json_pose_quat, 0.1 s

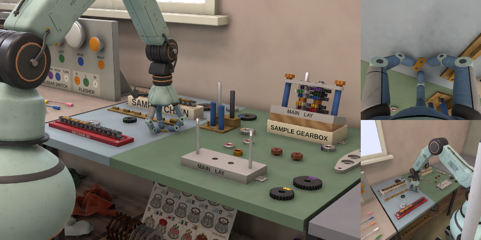R 508 63 -1, 1 0 -100, 100 -7 1, 30, tips 0 -23 132, 20 12 132, -20 11 132. Base. Camera -635 -969 480, 73 62 -28, 64 -77 -1
{"arm": {"position": [0.508, 0.063, -0.001], "rotation": [0.002, 0.730, 0.683, 0.003], "gripper": 0.030, "thumb": [0.000, -0.023, 0.132], "index": [0.020, 0.012, 0.132], "middle": [-0.020, 0.011, 0.132]}, "base": [0.000, 0.000, 0.000]}

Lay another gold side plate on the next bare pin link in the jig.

{"arm": {"position": [0.508, 0.063, -0.002], "gripper": 0.021, "thumb": [0.000, -0.018, 0.132], "index": [0.016, 0.009, 0.132], "middle": [-0.016, 0.009, 0.132]}}
